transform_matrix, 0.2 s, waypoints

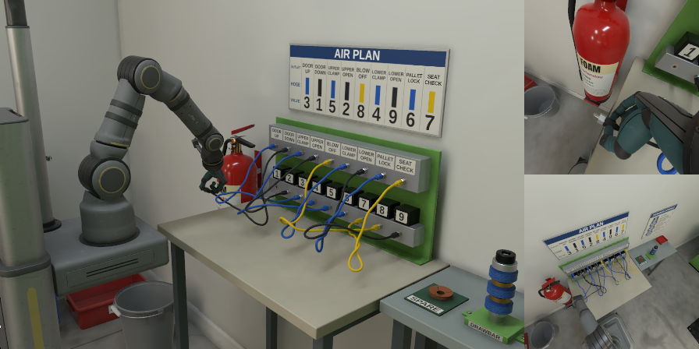R 436 148 913, -37 41 -83, 90 -6 -43, 0, tips 14 29 89, 16 47 91, 5 37 53. Base. Camera -356 -1190 1426, 58 77 -28, 80 -60 0
matrix: 0.229 0.902 -0.365 0.436 0.909 -0.064 0.412 0.148 0.348 -0.426 -0.835 0.913; gripper: 0.000; thumb: 0.014 0.029 0.089; index: 0.016 0.047 0.091; middle: 0.005 0.037 0.053
base: 0.000 0.000 0.000

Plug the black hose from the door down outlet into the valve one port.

matrix: 0.497 0.840 -0.216 0.463 0.790 -0.336 0.513 0.148 0.359 -0.426 -0.831 0.920; thumb: 0.018 0.051 0.074; index: 0.021 0.026 0.074
